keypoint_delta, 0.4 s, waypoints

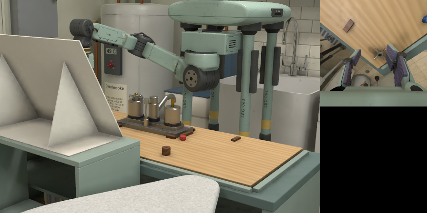R -293 328 1700, 1 100 -1, -99 0 -15, 68. Camera 412, 0 22 98, 100 -2 0

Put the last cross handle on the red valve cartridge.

R475518526498500500498498500
